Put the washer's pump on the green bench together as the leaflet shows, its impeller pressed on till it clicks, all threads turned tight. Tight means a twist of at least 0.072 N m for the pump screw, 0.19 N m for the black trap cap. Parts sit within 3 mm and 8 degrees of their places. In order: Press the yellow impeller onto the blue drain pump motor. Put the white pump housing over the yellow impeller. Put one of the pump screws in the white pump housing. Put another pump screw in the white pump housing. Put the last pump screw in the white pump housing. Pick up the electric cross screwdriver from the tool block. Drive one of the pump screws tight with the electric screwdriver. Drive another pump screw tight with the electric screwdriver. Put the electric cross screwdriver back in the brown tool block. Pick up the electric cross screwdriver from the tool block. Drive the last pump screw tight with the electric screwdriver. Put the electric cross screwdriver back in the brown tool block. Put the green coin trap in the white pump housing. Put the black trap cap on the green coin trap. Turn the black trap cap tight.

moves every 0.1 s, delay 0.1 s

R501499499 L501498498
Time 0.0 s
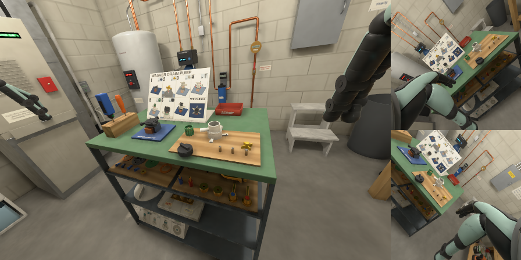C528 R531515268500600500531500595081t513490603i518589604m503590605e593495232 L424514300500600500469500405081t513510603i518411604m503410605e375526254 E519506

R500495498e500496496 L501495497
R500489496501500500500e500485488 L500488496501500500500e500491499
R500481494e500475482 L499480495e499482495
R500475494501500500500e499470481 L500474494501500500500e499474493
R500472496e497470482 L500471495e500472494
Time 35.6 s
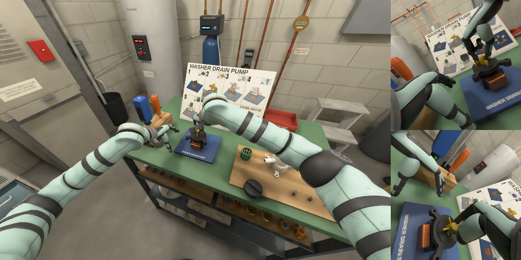C543 R504597355501600504461497592001t511530604i513550605m506538553e573569291 L477605351540591512478522405081t513510603i518411604m503410605e398594281 E510532

R501499499
R500496499
R500494499
hold
hold
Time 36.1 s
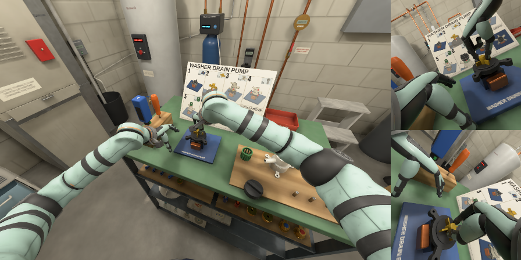C543 R504596354501600503461498592002t512529604i513549605m506538553e573568290 L476605351540591512478522405081t513510603i518411604m503410605e397593280 E510532

Rt504527488i505475488
Rt503522491i503482493m500499503
Rt502505499i501499500m499498517
Rt501482503i502521503m498512542
Rt499467500i505535500m499544548
Rt499467499i506534498m500549534
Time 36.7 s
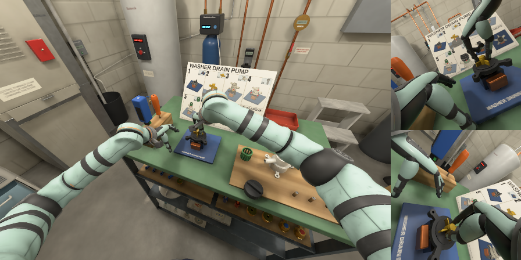C543 R504596354501600503461498592029t512515607i515567608m504547593e573567290 L477605351540591512478522405081t513510603i518411604m503410605e398594280 E510532

Rt501477497i505521496m501537512
Rt502487497i503510497m501518500
Rm501510499
Rm501507500
hold
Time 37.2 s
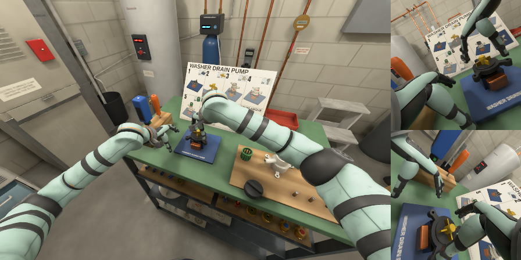C543 R504596354501600503461498592081t513490603i520587605m505589605e573567290 L477605351540591512478522405081t513510603i518411604m503410605e398594280 E510532

hold
R503486498
R507475497t500508501i500498500m500497500
R521479490t500510501i500492500m500491500
R537487483i500489500m500488500
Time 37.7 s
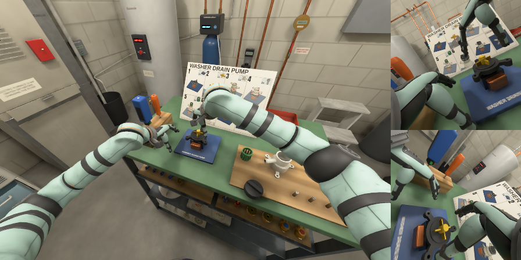C543 R508589353501600503461497592077t513496604i520584606m506587605e578564290 L477605351540591512478522405081t513510603i518411604m503410605e398594280 E510532

R546495481499500500500t500507500m500488500
R548501481t500506500i500498499m500495500
R547504481t500503500m500499500
R546505480498500500500t500509500i500496500m500497500
R546504480t500501500i500498500m500498500
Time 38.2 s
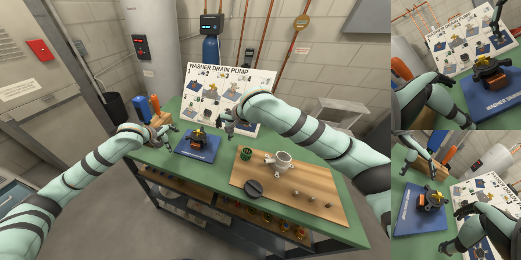C543 R533589342500600502461498592059t513504604i520576605m506577605e601567279 L476605351540591512478522405081t513510603i518411604m503410605e397594280 E510532

R547504480
R548504480
R548505481498500500500
R547505481
R546505480
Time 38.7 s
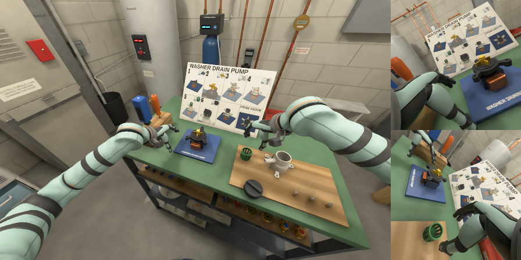C543 R559592332500600501461499592058t513504604i520574605m506575605e620567261 L476605351540591512478522405081t513510603i518411604m503410605e397594280 E510532

R546505480499500500500
R543505482
R533506486499500500500e513500473
R522507490
R511505495
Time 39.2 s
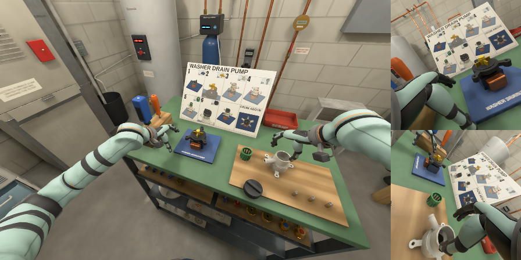C543 R579596324500600500461500592058t513504604i520574605m506575605e630566243 L476605351539591512478522405081t513510603i518411604m503410605e397594281 E510532

hold
hold
hold
hold
hold
R498498499
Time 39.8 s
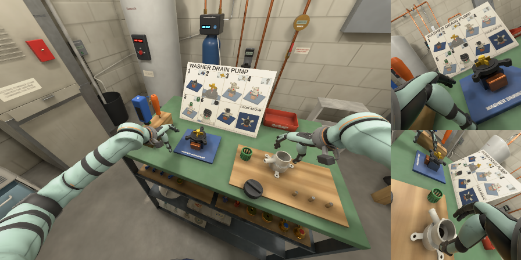C543 R580597323500600500461500592058t513504604i520574605m506575605e630566242 L476605351539591512478522405081t513510603i518411604m503410605e397594280 E510532

hold
hold
hold
R500507499
R500515499
R500514499
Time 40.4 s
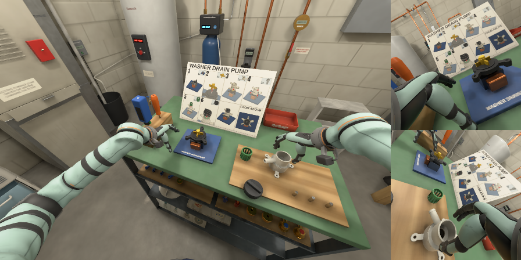C543 R579599324500600500461500592058t513504604i520574605m506575605e630568242 L476605351539591512478522405081t513510603i518411604m503410605e397594280 E510532

R500510499
R500504499
hold
hold
Rt500504500i500497500m500497500
Rt500506500i500494500m500495500
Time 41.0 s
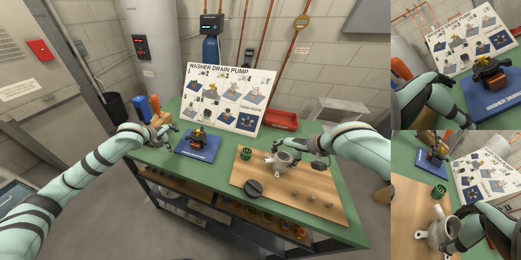C543 R579603324500600500461500592057t513505604i520574605m506574605e630569242 L476605351539591512478522405081t513510603i518411604m503410605e397594280 E510532

Rm500495500
Rt500505500i500495500m500495500
Rt500505500i500495500m500495500
Rt499500500i501500500m500495500
Rt500501500i500499500m500499500
Rt500509500i500496500m500497499
Rt501518498i499492499m500494498
Rt502522497i499490499m500491498
hold
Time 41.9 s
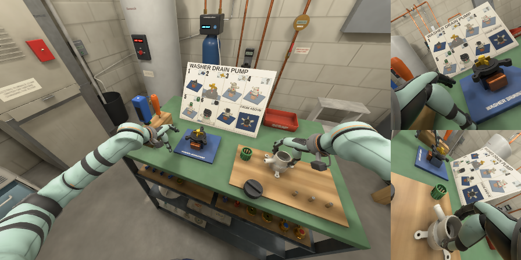C543 R579603324500600500461500592043t513511604i520567605m506568605e630569242 L476605351539591512478522405081t513510603i518411604m503410605e397594280 E510532

R499495499t501521496i499489499m499489498
R499490499
R500486499
R500485499
R500489499
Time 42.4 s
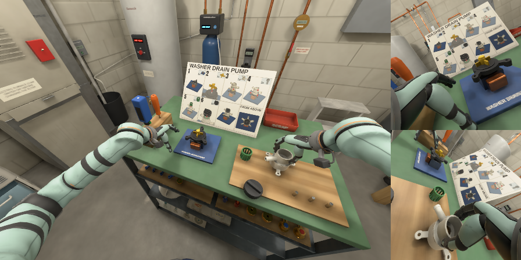C543 R579598323500600500461500592043t513512605i520567605m505567605e630566242 L476605351539591512478522405081t513510603i518411604m503410605e397594280 E510532

hold
hold
hold
R491490502500503500500 L501496498503494500500
R482482506500506500500 L503493497507489501500
R471479510500509500500 L504492497509487501500
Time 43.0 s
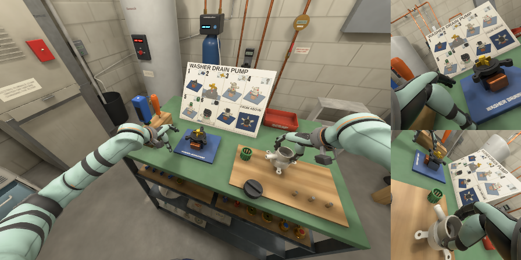C543 R577595325500600500464500593043t513512605i520567605m505567605e629565247 L477604351538591518484525405081t513510603i518411604m503410605e399596280 E510532

R462478513500513501500 L504493497509486502500
R458477515500515500500 L503493497509485502500
R457478516500515500500 L504493497509485502500
R457479516501514501500 L505493496509485502500
R456480516501514501500e462488540 L504493496509485501500
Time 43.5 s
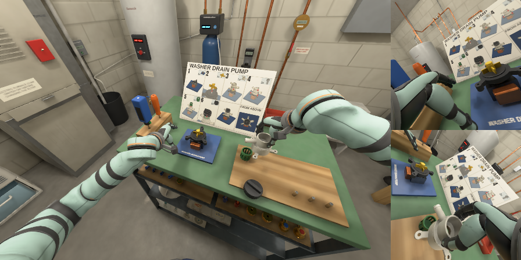C543 R556584333499600499488501599043t513512605i520567605m505567605e615558269 L479600350527587542509541409081t513510603i518411604m503410605e411606279 E510532

R456483516501515500500e458487538 L505493496509486501500
R455486516501515500500 L505493497508488502500
R454490516500515501500 L502495498505493501500
R453493516500515501500
R453496516501514500500 L500499499
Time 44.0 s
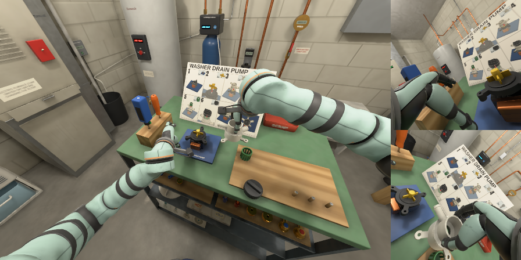C543 R531577343499600499517501599043t513512605i520567605m505567605e589548288 L480598350516581557526552419081t513510603i518411604m503410605e420611278 E510532

R453498516501514500500
R454499516501515501500
R458499515501514501500
R470504511501509501500
R482509506501505501500
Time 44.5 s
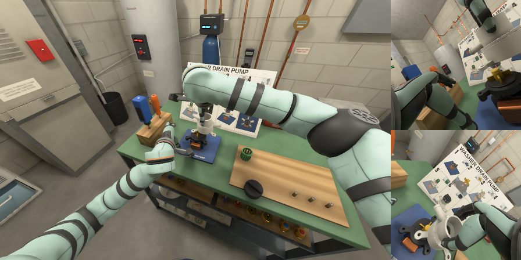C543 R506577353499600500543500590043t513512605i520567606m505567605e560543294 L480598350516581557526552419081t513510603i518411604m503410605e420611277 E510532

R493507502
R500502499
hold
hold
hold
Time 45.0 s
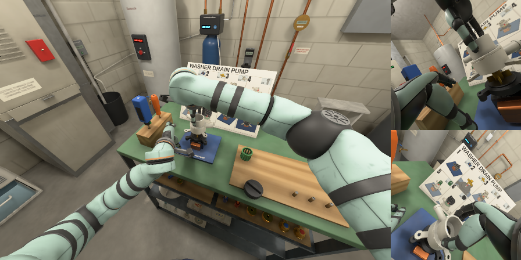C543 R503580354499600501545500589043t513512605i520567606m505567605e557544294 L480598350516581557526552419081t513510603i518411604m503410605e420611278 E510532

hold
hold
R502498498
hold
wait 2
R501506499
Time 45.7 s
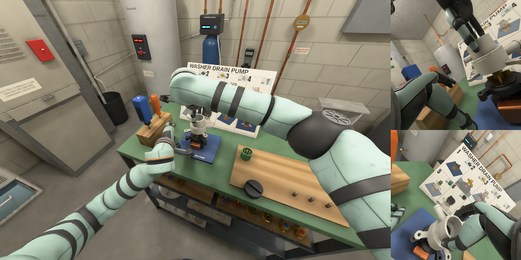C543 R503580354499600501545500589043t513512605i520567606m505567605e557544294 L480598350516581557526552419081t513510603i518411604m503410605e420611278 E510532

R502513499
R502514498
R501512498
R501508498
R501504498
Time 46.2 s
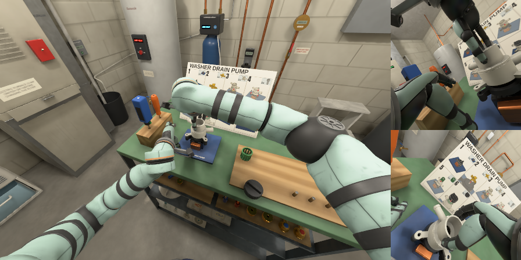C543 R503587354499600500545500589043t513512605i520567606m505567605e558548294 L480598350516581557526552419081t513510603i518411604m503410605e420611277 E510532

hold
hold
R501499499
hold
Li501500500m501500500
Li502500500
Lm502500500
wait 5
Rt500516498i499491499m501492499
Rt500505500i500497500m500497500
Rt500499500i500501500m500501500
Rt500499500
Rt500499500i500502500m500502500
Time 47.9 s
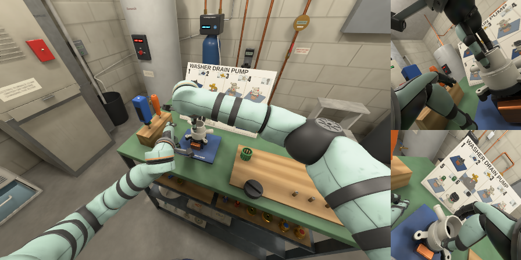C543 R504588354499600501545500589047t513509605i520569606m505569605e558549294 L480598350516581557526552419081t513510603i520411604m506410605e420611278 E510532

Rt500498500i500503500m500503500
R501498498t500496500i500505500m500505500
Ri500504500m500503500
Rt500498500i500502500
hold
R501496499500501500500 L501497497500500501500t500498501i500505501m500503500
R501486499 L504493489499503502500t500492501i500511501m500508500
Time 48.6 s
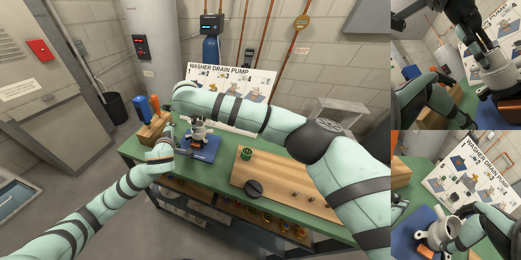C543 R504588354499600500545500589054t513506605i520573606m505573606e558549294 L480598350516581557526552419081t513510603i520411604m506411605e420612278 E510532

R503475498500499500500 L509490479498506503500t500488501i500514501m500512500
R517471497500496500500 L514492467497511504500t500488501i500512500m500512500
R533474497500493500500 L520496458496515506500i500511500m500512500e503504495
R543481497500489500500 L527498459495516507500t500495499i500511500m500512500e510504499
R548489497500487500500 L533499463494516507500t500497498i500511500m500512500e520505503
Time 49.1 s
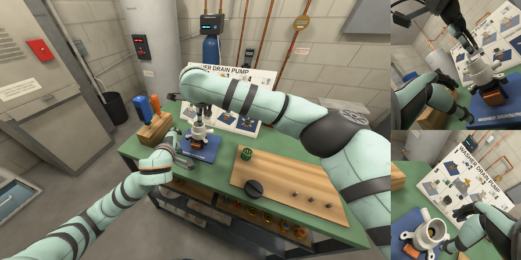C543 R513576354499600501538500592055t513506605i520573606m505573606e572544293 L488595334519585550505549413055t513496606i520430606m505427605e424614275 E510532

R550493497500487500500 L538498468494516507500t500493499i500512500m500512500e527504506
R550495497499486500500 L542498471495517507500t500490500i500511500m500512500e532502508
R549495497499486500500 L543498474495517507500t500489500i500506500m500505500e535500508
R549495497500487499500 L543499476495516507500t500489500i500504500m500505500e537498508
R549494497500487499500 L544498476495516506500t500489500m500504500e535494510
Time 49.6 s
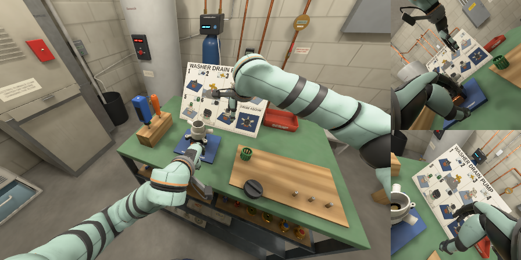C543 R540573352499600500512500599055t513506605i520573606m505573606e598549284 L509595317520592535472539413029t513485605i520445606m505442605e442615279 E510532

R549494497500486500500 L544498477495516506500t500497499i500503499m500504499e528485519
R548495497500486500500e528512479 L545499479495516506500t501488497i499507498m500509497e521474531
R547495497499487499500e524511480 L545501481494517506500t500497500i501500500m500501500e517465537
R547495497499487499500 L545502484494517506500t500491498i500503499m500503499e516458539
R545495497500487499500 L545503486495516506500t499503501i501496501m500496501e518452537
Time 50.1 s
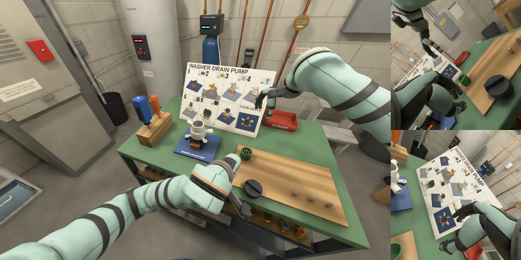C543 R567570351499600500486500599055t513506605i520573606m505573606e613554271 L534596305516597520441526423012t513474604i520449605m505449604e455600294 E510532

R536495497500490500500 L546504488495516506500t499502501m500497501e521452530
R525496498500493500500 L546504490494516506500e527464516
R512497498 L546504492494516505500e531478502
R502498499500499499500 L547505493494516505500
R498498499 L547506492494516505500
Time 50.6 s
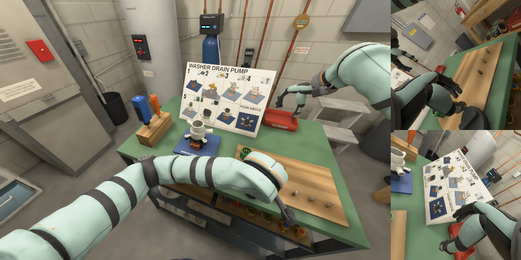C543 R582569350499600500472500596055t513506605i520573606m505573606e617555267 L560600299506600507418509443017t512476605i520446605m505446605e472582300 E510532

L545507492495516504500e535480491
L535507494497512503500e527478494
L523507497498507501500e518482496
L511504499499504499500e508491499
hold
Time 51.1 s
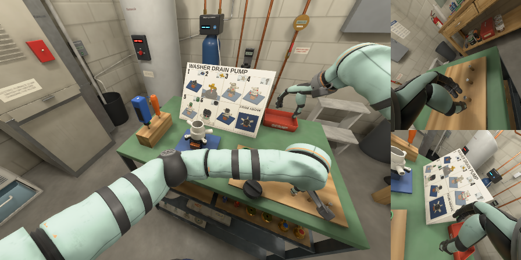C543 R582570350500600500472500596055t513506605i520573606m505573606e617555267 L579605295498600500407498462017t512476605i520446605m505446605e485573297 E510532

L499498500500500499500
hold
hold
hold
R498498499 L498499500
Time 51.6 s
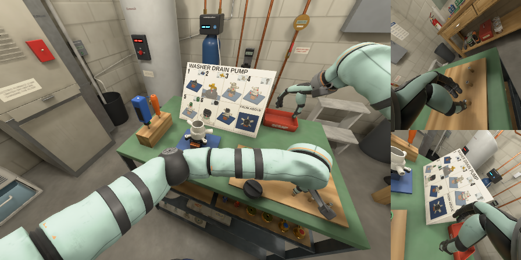C543 R582569350500600500472500596055t513506605i520573606m505573606e617555267 L580605295499600500407499463017t512476605i520446605m505446605e486573297 E510532

hold
hold
R498498499 L498498499
hold
hold
L498504499
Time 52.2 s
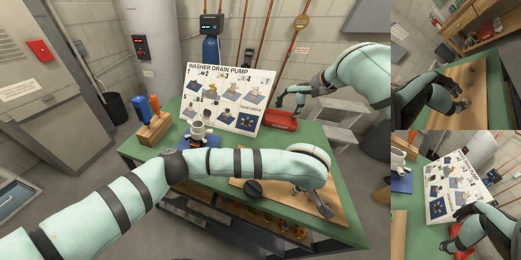C543 R582569350500600500472500596055t513506605i520573606m505573606e617555267 L580605295499600500407499463017t512476605i520446605m505446605e485573297 E510532

L498509498e498501501
L498508499e498497503
L498505500e499496502
L499502500e499498501
hold
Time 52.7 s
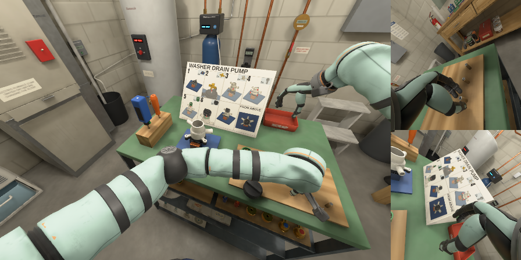C543 R582569350500600500472500596055t513506605i520573606m505573606e617555267 L579610295499600500407499463017t512476605i520446605m505446605e485572298 E510532

hold
Lt500496500i500503500m500503500
Lt500494500i500505500m500505500
Li500506500m500505500
Lt500497499i499502499m500501499
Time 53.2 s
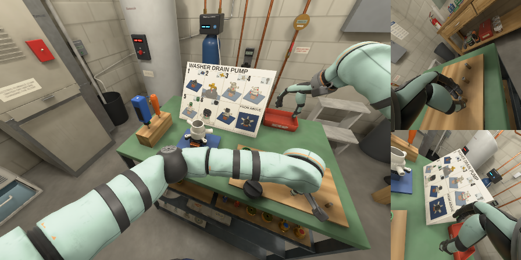C543 R582569350500600500472500596055t513506605i520573606m505573606e617555267 L579609295499600500407499463008t512471605i520450606m505450605e485572298 E510532

Lt501496499i499502499m500502499
Lt500498500i500501500m500501500
Lt500497499i500502500m500502500
hold
hold
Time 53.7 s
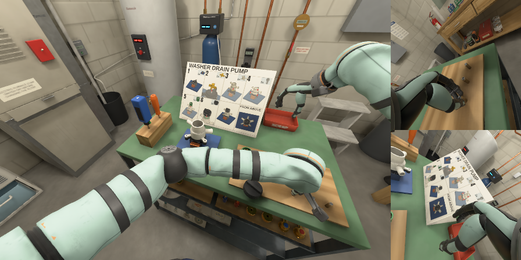C543 R582569350500600500472500596055t513506605i520573606m505573606e617555267 L579609295499600500407499463004t513469604i520452605m505452605e485572298 E510532

hold
hold
hold
hold
L499495499
L499492499e500491503
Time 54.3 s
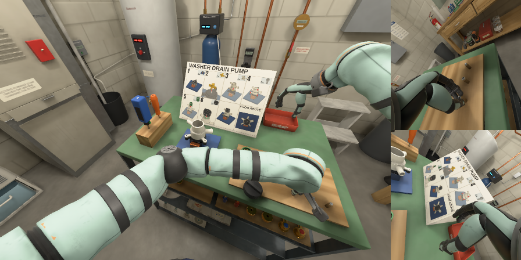C543 R582569350500600500472500596055t513506605i520573606m505573606e617555267 L579609295499600500407499463004t512469604i520452605m505452605e485572298 E510532

L499491499e500487504
L498490499e500488503
L498488499i500502500m500501500e500490503
L499487499e501492502
L499490499
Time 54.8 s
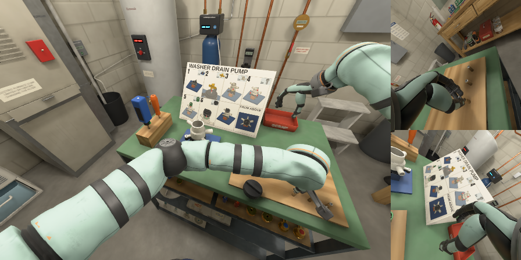C543 R582569350500600500472500596055t513506605i520573606m505573606e617555267 L579604295499600500407499463004t513468604i520452605m505452605e485565300 E510532

hold
hold
hold
Rt500494500i500506500m500507500 L491493509500502499500t501499500
Rt500488500i500512500m500512500 L483487520500504499500
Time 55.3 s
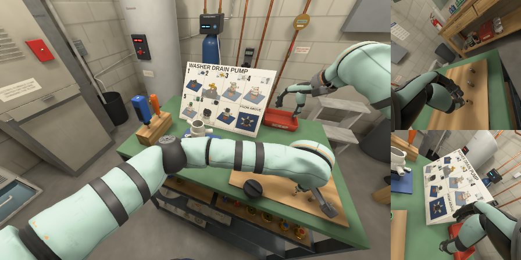C543 R582569350500600500472500596055t513506605i520573606m505573606e617555267 L579603295499600500407499463003t512468604i520453605m505452605e483565301 E510532

Rt500485498i499513499m500516499 L475485530500507500500
Rt500489498 L469485538500509500500t500498500
Ri500505499m500506500 L466485541500509500500
L466485541500509501500
L467485540500509501500m500501499
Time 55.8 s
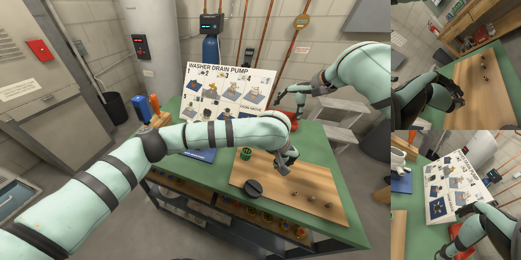C543 R582569350500600500472500596081t513490603i520588605m505590605e617555267 L564595315500600500403500478003t513469604i520453605m505452605e467563309 E510532

L467486540500509500500
L465488540500510500500t500499500m500501500
R497499500501500500500 L463490539500510500500
R488503504504500500500 L462493538500509500500
R477508510508500500500 L462495538500509501500t500499500
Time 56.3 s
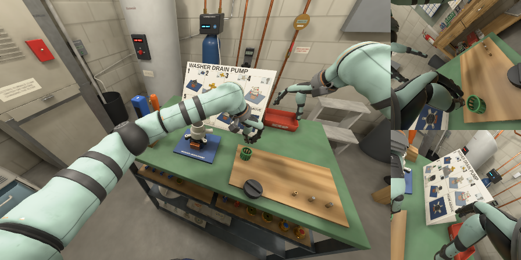C543 R581569350499600501472498596081t512490603i520589604m505590606e617556267 L545589338500600500400500496004t513469605i520453605m506452605e455562312 E510532

R467513515512501501500 L461496538500509501500
R460516518515501501500 L460498536500509500500
R457518519517500501500 L458498535500509500500
R456518520518500501500 L457498532501510501500
R456518520518501501500 L455499523501509501500t500499500i499500500
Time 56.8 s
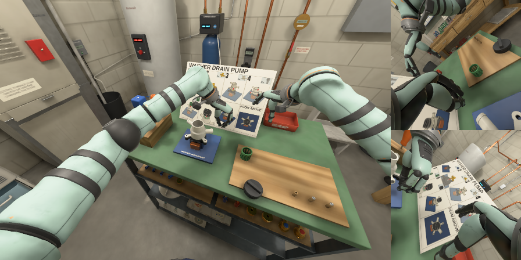C543 R561578361498596526473474593081t512489603i520589604m505590606e608569273 L523588359500600499401500514004t513469605i520453605m506452605e452558313 E510532

R457518520518501501500 L456501514500508500500
R457518520517500501500 L468505506500505500500m500499500
R458518518516500500500 L484509500501502501500
R467514515514501500500 L494506498i501500500
R477510511511501501500 Lm500501500
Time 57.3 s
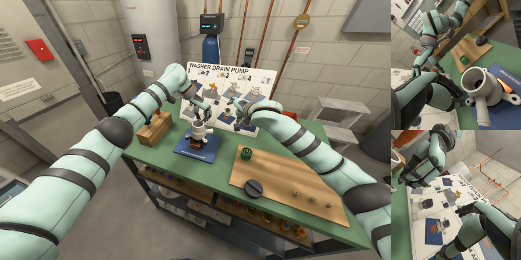C543 R539588374498584554474447581081t513489603i520589604m505590606e592584277 L507592365500600500403500524004t512469605i519453606m506452605e447560313 E510532

R488505505
R496501500502500500500 Lm500501500
hold
hold
hold
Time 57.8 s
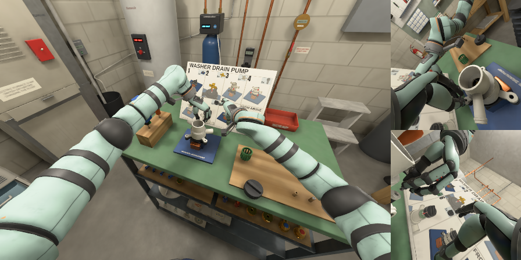C543 R534591376498580560475441577081t513489603i520589604m505590606e588587277 L507592365500600500403500524004t512469605i520453606m506452605e447560313 E510532

hold
R501498499
L500499497
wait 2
R500499499
hold
R497498500501496500500
